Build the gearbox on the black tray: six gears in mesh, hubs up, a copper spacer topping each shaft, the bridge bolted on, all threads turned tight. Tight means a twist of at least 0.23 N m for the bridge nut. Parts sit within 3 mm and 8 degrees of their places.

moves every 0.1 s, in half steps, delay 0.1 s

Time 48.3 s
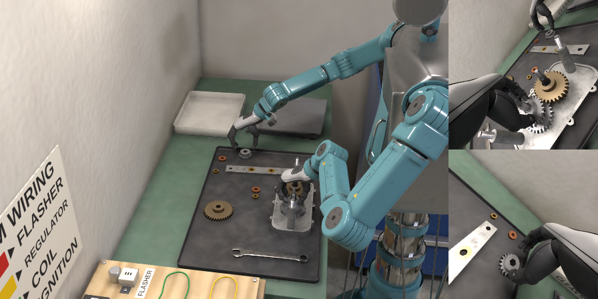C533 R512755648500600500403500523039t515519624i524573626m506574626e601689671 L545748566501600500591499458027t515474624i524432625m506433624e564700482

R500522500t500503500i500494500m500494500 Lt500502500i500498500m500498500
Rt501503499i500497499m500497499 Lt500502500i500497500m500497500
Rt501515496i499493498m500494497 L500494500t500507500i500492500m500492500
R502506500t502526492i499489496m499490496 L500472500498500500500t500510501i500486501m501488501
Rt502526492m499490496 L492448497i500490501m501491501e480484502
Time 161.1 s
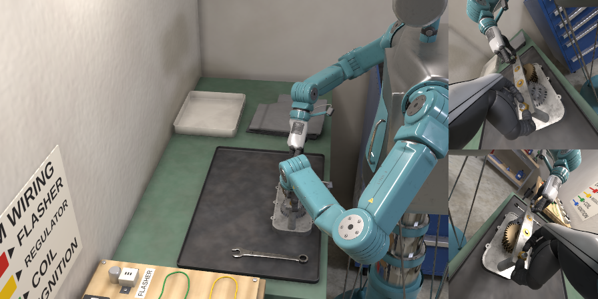C533 R552739601500600501481501402010t518529606i518565607m507544569e601687674 L542739549500600500518500402010t518471606i518436607m506456571e568688457

R500498498498422498500m500500504 L498500498500444500500m500500502
R500498498498466500500 L498500500500476502500
R502500500
L500500500500500500500
hold
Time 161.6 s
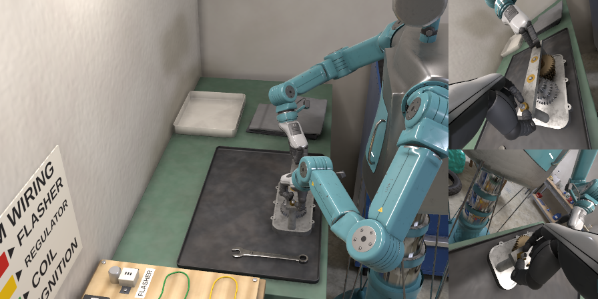C533 R552739600500600500527500404010t518529606i518565607m507544574e594686670 L542739549500600500549500413010t518471606i518436607m506456574e573692458

hold
R500502500502510498500t500504500i500495500 L500480500t499504500i499495500
R500502502502518498500 L498460496498496504500
R500502502500514500500i500495500 L480452480499488512500
R500500500500508500500t500498500i500499500 L465458461497480518500
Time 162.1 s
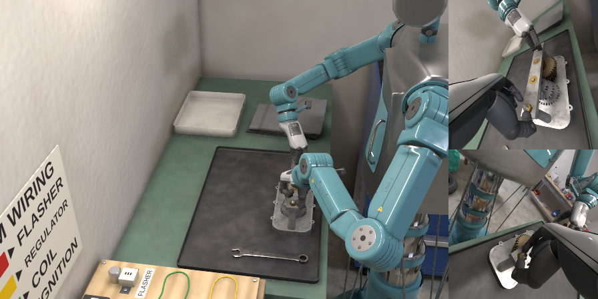C533 R552739600501600501519501402005t518532606i518561608m507544574e596686671 L541734548498600500551501414016t517475606i517431607m506456574e572690456

R500500500500516500500t500503498i501495497m500500499 L452466448498476522500
R500500500500528500500t501510495i502490494m500500497 L447476444500476524500
R500500502500536502500t502514494i503487493 L445482444502476526500
R500500502500538502500m500500497 L445486442502476526500
R500500500500538500500t501514494i502485492m500500497 L443490440502476526500
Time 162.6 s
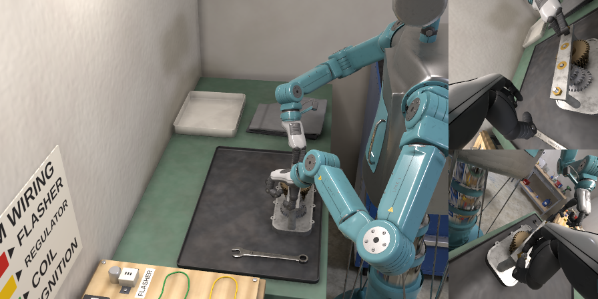C533 R551739600500600501498501400004t518533606i520561608m507544571e601687673 L527726534478597497566513426017t517475606i517431607m506456574e578684447

R502502500500538498500t501514493m500500497 L443492440504476526500
R502502500498538500500m500500497 L445496440504476528500e526486478
R502502500500536500500m500500497 L445498440506476528500
R502502500500536500500 L443500442506476526500
R502502500500538500500t502514492m500500497 L445504444508478525500
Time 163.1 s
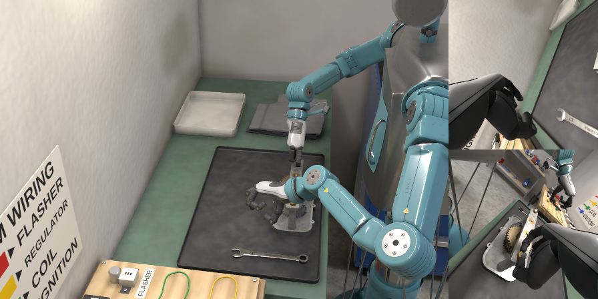C533 R551739601501600501465501406004t518533606i522560608m507544566e607688676 L512724519456590494575533443017t517475606i517431607m506456574e585682442

R502502500500538500500 L456510455508482523500
R502502500500538500500 L471514468505486518500
R502502500500538500500m500501498 L485510483503492510500
R500502500500538500500
R500502500500538500500
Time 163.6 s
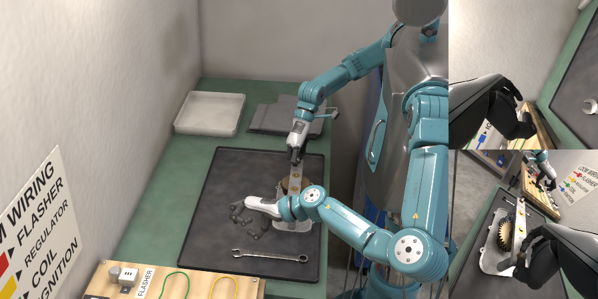C533 R551739601500600500436500423004t517533606i522560608m507545563e613691675 L503726510444583492576546454017t517475606i517431607m506456574e589685442

R500502500500538500500
R500502500500538500500 L500502500
R500502500500538500500t505515492
R498502500500538500500
R498502500502538500500
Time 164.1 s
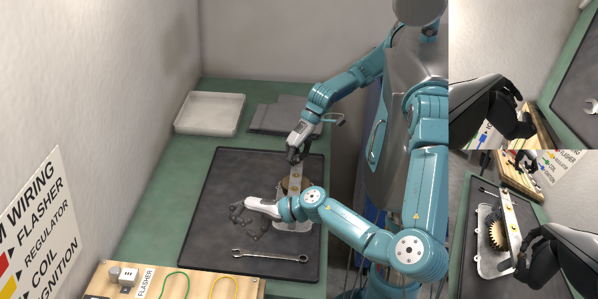C533 R552739601500600499414500448004t516533606i523560609m507545562e618697670 L503726510444583492576546454017t517475606i517431607m506456574e589685443

R498502500502538500500t506515492i498485490
R498502500500536500500
R498502500500524500500
Rt507515492i496485490
hold
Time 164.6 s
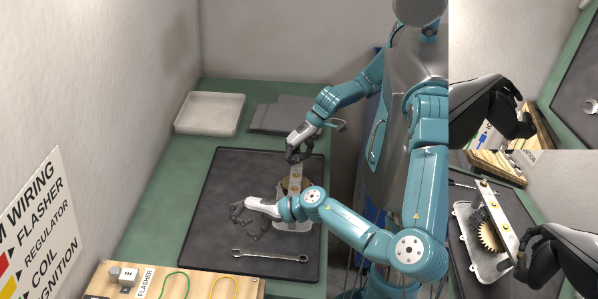C533 R552739601500600500404500473004t516533606i526559608m507545562e620702665 L503726510444583492576546454017t517475606i517431607m506456574e589685443

hold
Ri501485490
Rt501513493i502487492
hold
L500498504
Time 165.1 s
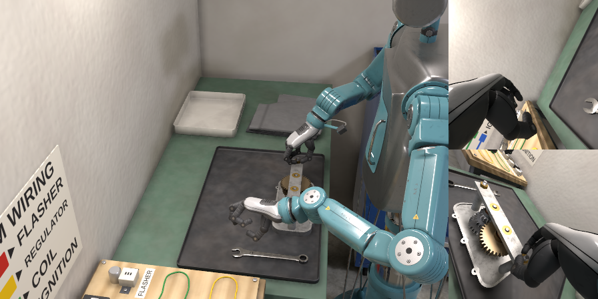C533 R552739599500600499404500473002t523535606i518559608m507545562e620703664 L503726509444583492576546454017t517475606i517431607m506456574e589685443

hold
hold
hold
R500500502500500500500t496511494i503485491
Ri502489494
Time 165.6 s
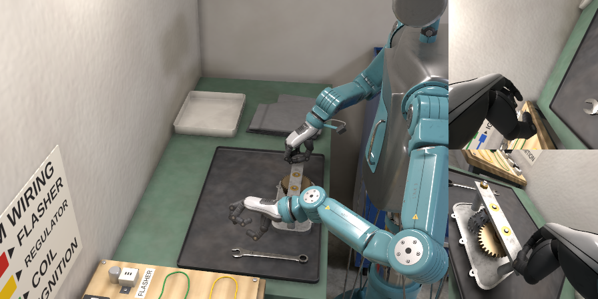C533 R551739600500600499404500473000t523543602i519554606m507545562e620703664 L503726510444583492576546454017t517475606i517431607m506456574e589685443

Rt496507497i502489494
Rt497508495i502489494
R500500500500500500500t498509495i502488494
hold
Rt498510494i502488493
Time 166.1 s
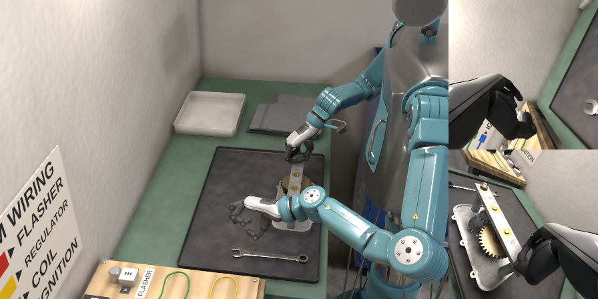C533 R551738599500600499404499473000t521543604i519552607m507545562e620703663 L503726510444583492576546454017t517475606i517431607m506456574e589685443

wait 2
R500500500500500500500t499509493
Ri503489493
hold
Rt499508493i503490493
R500500504t499507494i502492494m500500501
R501504510502500500500t498499498i501500497m500500503
R501504514t497489500i499511501m500499508
R501504512502500498500t496484503i498516503
Ri498513503m499500506
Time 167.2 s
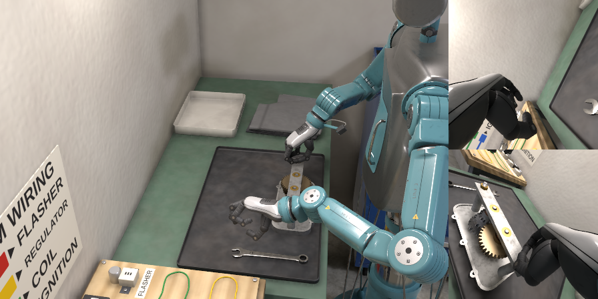C533 R552739600500600499404500473000t522538602i519558606m507544568e620703664 L503726510444583492576546454017t517475606i517431607m506456574e589685443

R499502510t494487504i499506501m499500505
Rt493492502m500500504
Rt496497501i500499500 L500500502
Rt500502500
Rt502504500
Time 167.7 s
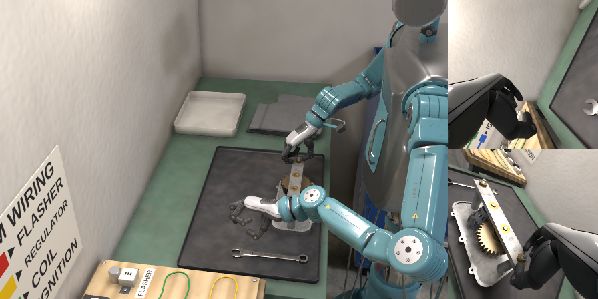C533 R552739601501600500404501473016t516524607i518567608m506544574e620703664 L503726510444583492576546454017t517475606i517431607m506456574e589685443

Ri500499500
hold
Rt501502499
Rt500503499i500499499
Rt500503499
R500500500500498500500t500503499i500499500
R502500502502496502500t500503499
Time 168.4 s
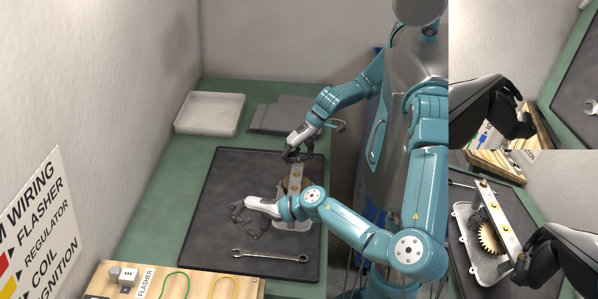C533 R552739601501600500404501473011t518528606i518565608m506544574e620703664 L503726510444583492576546454017t517475606i517431607m506456574e589685443

R504500502502494502500t500503499
R502500502500486500500
R500500500500472500500
R498500500500452500500t500501500
R500502500500438500500
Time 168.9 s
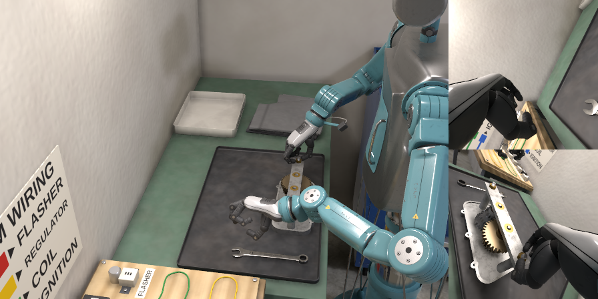C533 R552739601500600501411500453009t518530606i518565608m506544574e619698669 L503726510444583492576546454017t517475606i517431607m506456574e589685443

R500500500500432500500
R498500500498442500500
R498500500498466498500t500500501
R500500500t500499501
hold
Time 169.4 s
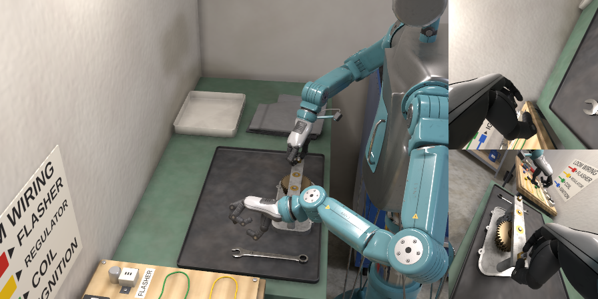C533 R552739601500600500436500423009t518530606i518565608m506544574e613691675 L503726510444583492576546454017t517475606i517431607m506456574e589685443

hold
R500500500500502500500t500501500i500498500
R502500500t500505500i501495500
R502500500500502500500i501495500
R500500500500504500500t500499500i501495500
R500500500500514500500t500500498i500497498
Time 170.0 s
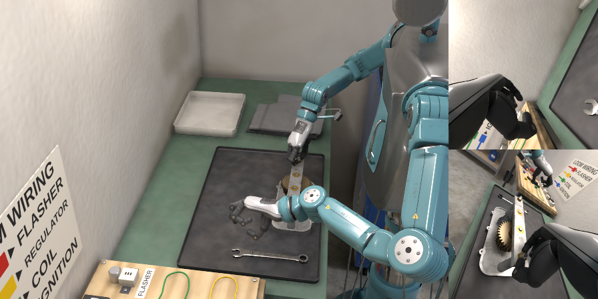C533 R552739601500600500435500424005t517532607i518561609m506544574e614691675 L503726510444583492576546454017t517475606i517431607m506456574e589685443

R500502500500526500500t501507496i501493496m500500497
R500502500500532500500t502513494i502489493
R500500502500532500500t502514493i503487492m500500497
R500500502500532500500t502515493i502486492m500500497
R502500500500532500500t502515493m500500497
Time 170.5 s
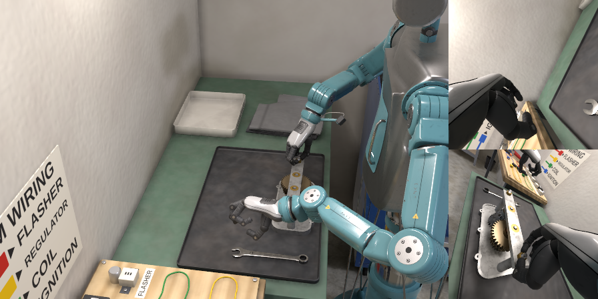C533 R552739601500600500417500444004t517533606i521560608m506544571e617695672 L503726510444583492576546454017t517475606i517431607m506456574e589685443

R500500500500532500500m500500497
R498502504502530500500t506515492i503485491m500500497
R498502504502520500500
Rm500500497
hold
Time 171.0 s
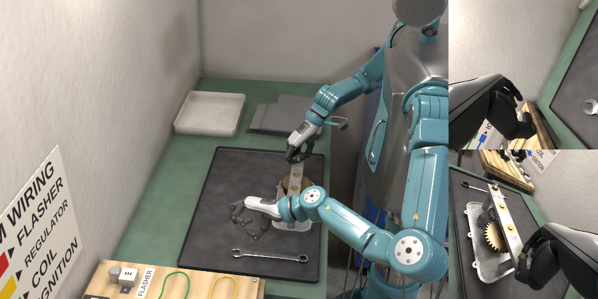C533 R553739601500600500408500461005t514533607i518561609m507544566e620700668 L503726510444583492576546454017t517475606i517431607m506456574e589685443

Rm500500497
hold
R500500500500500500500
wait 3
Rt504510496i501490495m500501500
R498502502t501502499i500498499m500501500
R498502504t500499500i500501500m500499500
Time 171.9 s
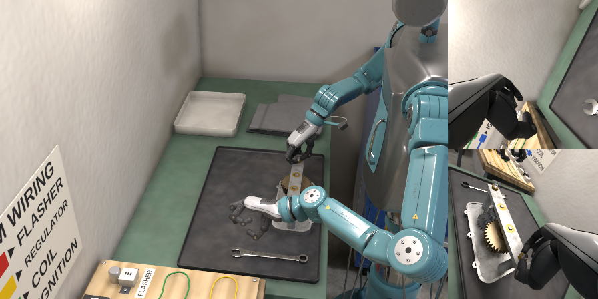C533 R553739601500600500408500460005t514532607i518561609m507545563e619700668 L503726510444583492576546454017t517475606i517431607m506456574e589685443

Rt500498500i500502500m500499500
Rt500497501i500502500
Rt500497501i500503500
Rt500498500
Rt502499499m500500505
Ri499501499m500500506
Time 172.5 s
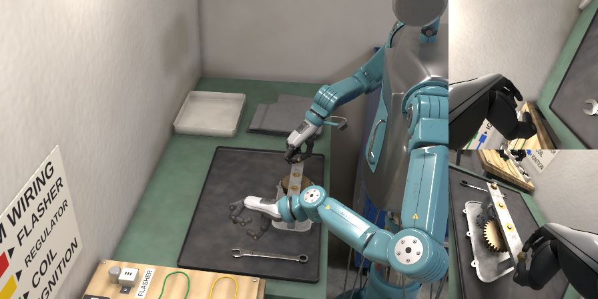C533 R553739602500600500408500461010t514529607i518565609m507544563e620700668 L503726510444583492576546454017t517475606i517431607m506456574e589685443

Rt502500499m500499507
Rt502500500m500500506
hold
Rm500501503
hold
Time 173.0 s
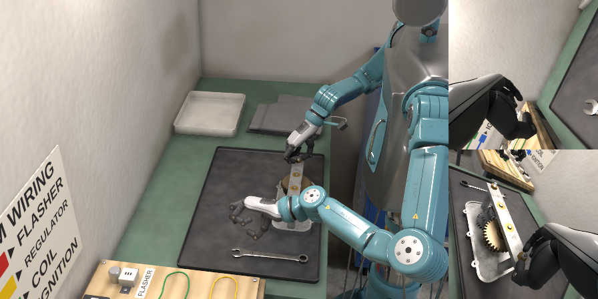C533 R553739601500600500408500461011t517529606i517565608m507543573e620700668 L503726510444583492576546454017t517475606i517431607m506456574e589685443

hold
Ri500499500
hold
R500498500
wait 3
R500482500t500498500i500502500
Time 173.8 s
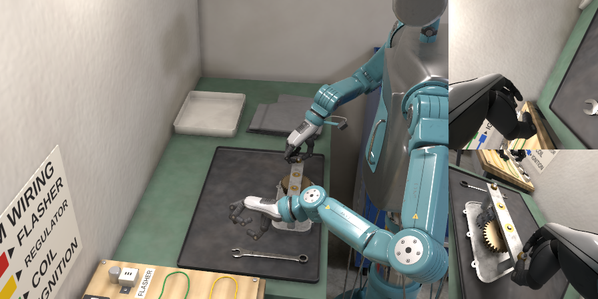C533 R553739601500600500408500461011t517529606i517565608m507544574e620700668 L503726510444583492576546454017t517475606i517431607m506456574e589685443

R500464496500498500500
R494456480500484500500
R491456461500470500500
R487464445500462500500
R487476435500460500500
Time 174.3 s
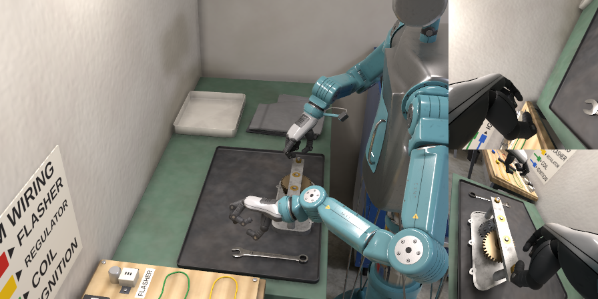C533 R551729594500600500417500445013t517527606i517567608m507544574e610698666 L503726510444583492576546454017t517475606i517431607m506456574e589685443

R484486431500458500500
R486490429500458500500
R484492429498460500500
R484496429498460500500
R484500431500460500500
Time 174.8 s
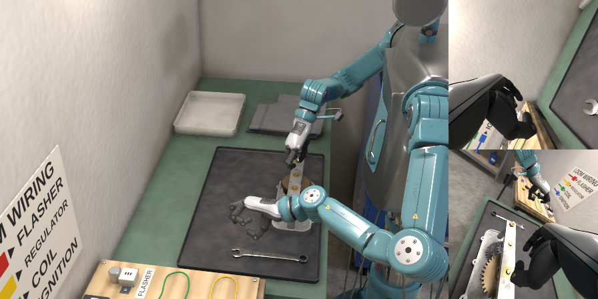C533 R547726576500600500442500418013t517527606i517567608m507544574e595698656 L503726510444583492576546454017t517475606i517431607m506456574e589685443

R486502429500460500500
R486504429498460500500
R486508431498460500500
R485514433500460500500
R485520435500462500500
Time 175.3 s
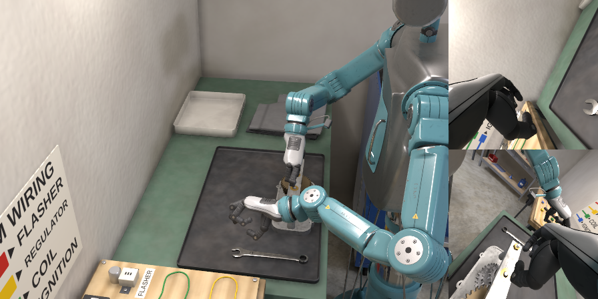C533 R543728558500600500475500403013t517527606i517567608m507544574e582695642 L503726510444583492576546454017t517475606i517431607m506456574e589685443

R488534447500466500500
R493546462498472500500
R497544482498482500500
R500534494
R500518500
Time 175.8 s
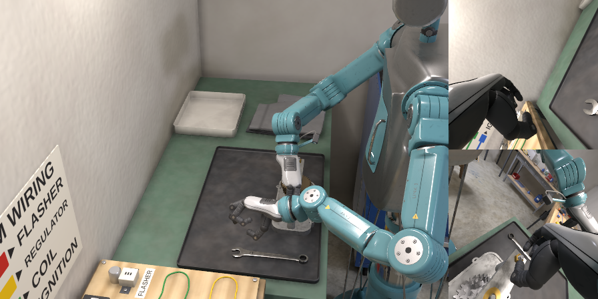C533 R542738549501600500496500400013t517527606i517567608m507544574e579695633 L503726510444583492576546454017t517475606i517431607m506456574e589685443

hold
hold
hold
R500502500502496502500t500505500i500495500
R500504500502492502500
Ri501495500
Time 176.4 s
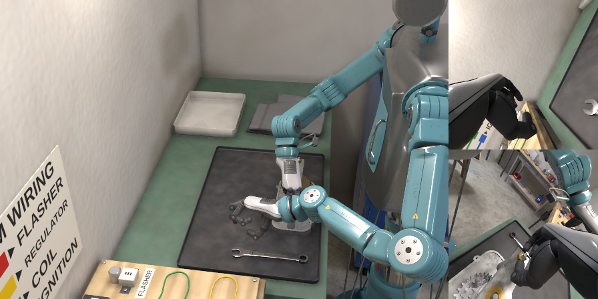C533 R542739550500600500498500400008t517530607i518563608m507544574e578695633 L503726510444583492576546454017t517475606i517431607m506456574e589685443

R498502500500502500500i501495500
R500500500500518500500t500497500i500495500
R500500500500532500500t500498500i500499500
R500502502500538500500t501505498i501495497m500500499
R498500502500540500500t501511495i502490494m500500497
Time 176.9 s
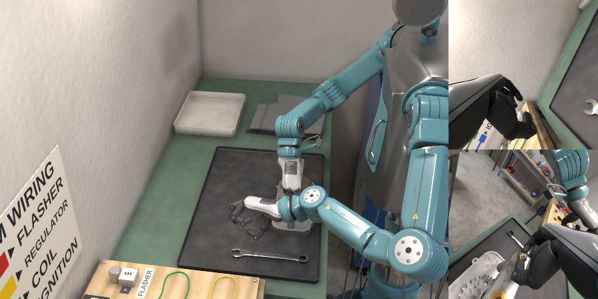C533 R542739549500600501481501402007t517530606i518560608m507544574e581697634 L503726510444583492576546454017t517475606i517431607m506456574e589685443

R498500502500540500500t502514493i503487491
R500500502500540500500i503486491m500500497
R502500500500540500500t501514493i501484491m500500497
R502500500500540500500m500500497
R500500500500540500500m500500497
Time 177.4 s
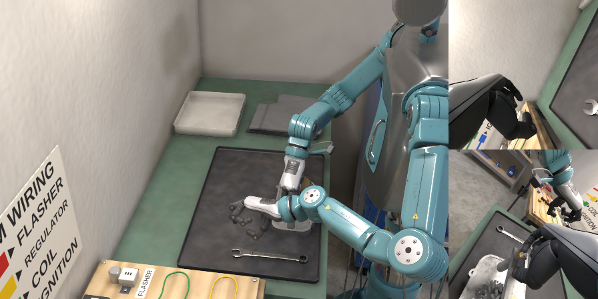C533 R541739550500600501447500415005t518532607i521559609m507544569e587703633 L503726510444583492576546454017t517475606i517431607m506456574e589685443

R500502500500540500500
R500502500500540500500t502514492i500484490m500500497
R500502500500540500500
R500502500500540500500m500500497
R498502502500540500500
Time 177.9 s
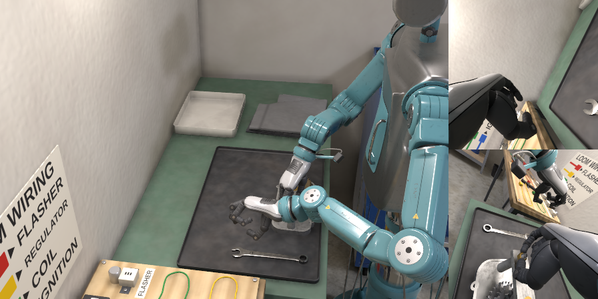C533 R542739550500600500421500439005t515532607i520560609m507544565e594708628 L503726510444583492576546454017t517475606i517431607m506456574e589685443

R498502502502540500500
R498502502502538500500t505514492m500501499
R498502502502526500500
hold
hold
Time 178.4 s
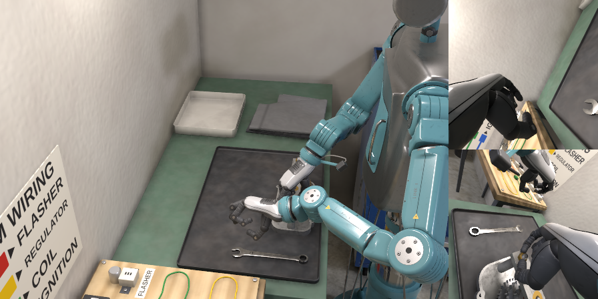C533 R542739550500600500408500460005t514532607i520560609m507545563e597710622 L503726510444583492576546454017t517475606i517431607m506456574e589685443

R500500500500500500500t507514492
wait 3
Rt507513494i501486491
R498502502t503505498i500494497
R498502502t499500500i499500500
R498502502t498499500i499502500
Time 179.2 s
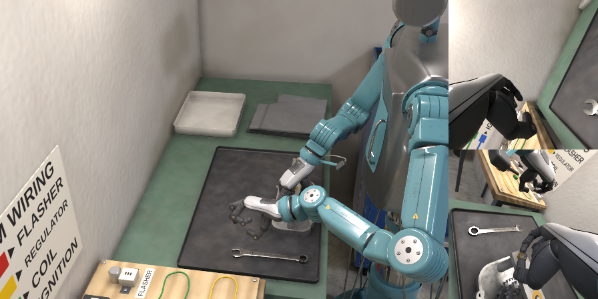C533 R542739550500600500408500460005t516532607i521560609m507545563e597710622 L503726510444583492576546454017t517475606i517431607m506456574e589685443

Rt499498500i500502500
Rt500497500i500503500
Rt500495501i500504500
Rt499496500i499504500
Rt500500499i499504500
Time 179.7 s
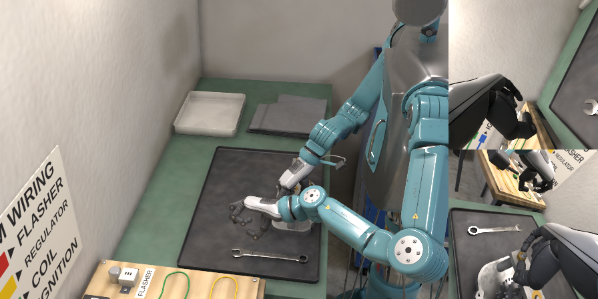C533 R542739550500600500408500460012t514527608i520564609m507545563e597710622 L503726510444583492576546454017t517475606i517431607m506456574e589685443

Rt500502499
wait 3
Ri501500500
Ri501499500
hold
hold
R500478502500502502500t501496500i498504500m500499504
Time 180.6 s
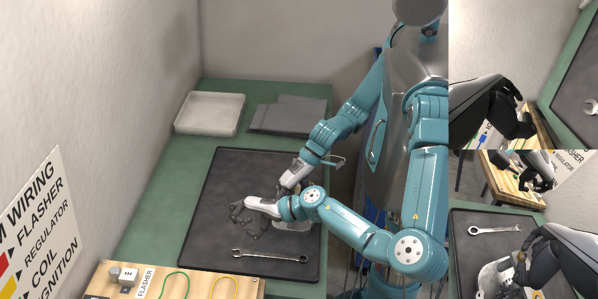C533 R542739550500600500408500460012t514529607i520566609m507545563e597710622 L503726510444583492576546454017t517475606i517431607m506456574e589685443

R499456512498502506500t502496500i498504499m500498507
R496452545493506517500t502497500i497503499m500498507
R492462579490508527500t502499500m500500506
R492472601490510531500m500501504
R491480609492512529500i500499500m500501503e553496604
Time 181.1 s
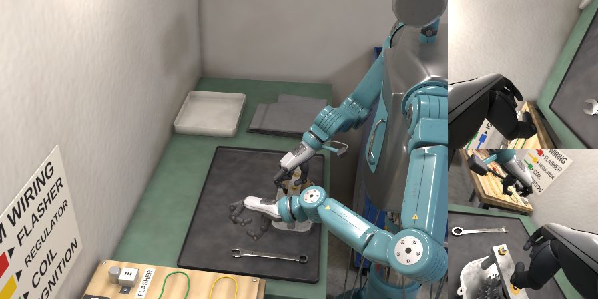C533 R540729564483598495408482466017t517525607i517570608m507543572e603711635 L503726510444583492576546454017t517475606i517431607m506456574e589685443

R489486609494512523500e548486600
R487486609497510516500
R487490607500510506500
R485490608504512498500
R485492608507512493500
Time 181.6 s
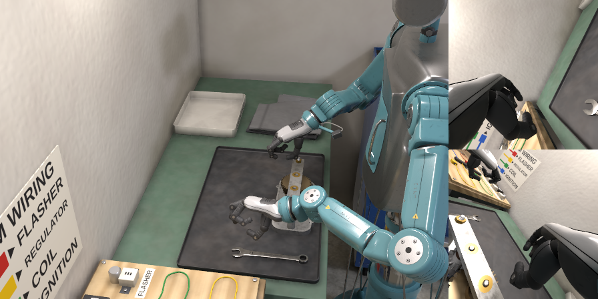C533 R536725592472596496407472476017t517525607i517569608m507544574e613705658 L503726510444583492576546454017t517475606i517431607m506456574e589685443

R483492606509512493500e509456565
R485496606512512499500
R485496608512512505500
R489500607515512513500
R489500605516512521500
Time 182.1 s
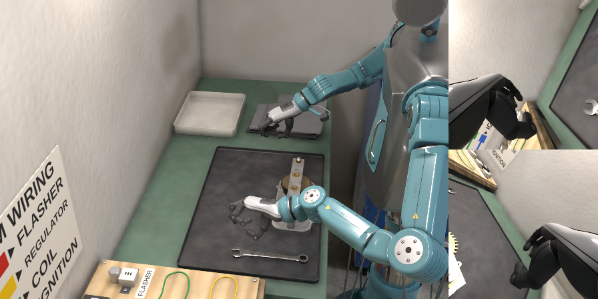C533 R532724621470595508406472483017t517525607i517569608m507544574e619694674 L503726510444583492576546454017t517475606i517431607m506456574e589685443

R490504597516512527500
R491508589515512531500
R494512569512510529500
R498514544510508523500e536502499
R500510522e518504497
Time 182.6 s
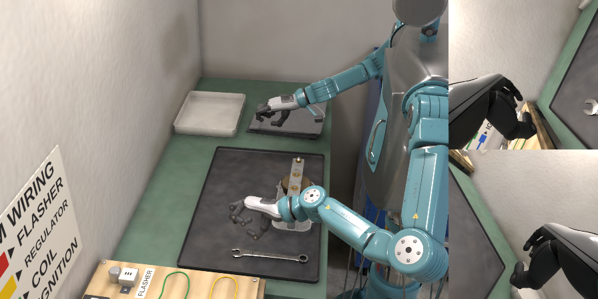C533 R529726641450584522413452487016t517525607i517569608m507544574e632691678 L503726510444583492576546454017t517475606i517431607m506456574e589685443

R501506508502502504500e506502500
hold
R500500498
hold
hold
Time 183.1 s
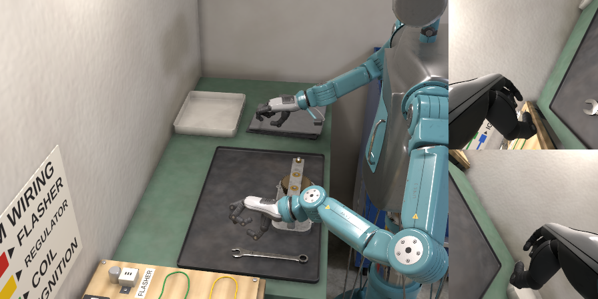C533 R529726642449583523414451487016t517525607i517569608m507544574e633691678 L503726510444583492576546454017t517475606i517431607m506456574e589685443

hold
hold
hold
hold
hold
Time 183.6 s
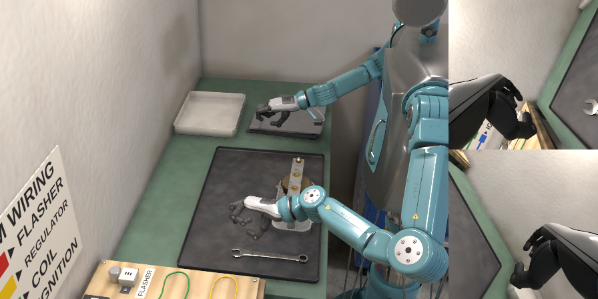C533 R529726642449583523414451487016t517525607i517569608m507544574e633691678 L503726510444583492576546454017t517475606i517431607m506456574e589685443

done
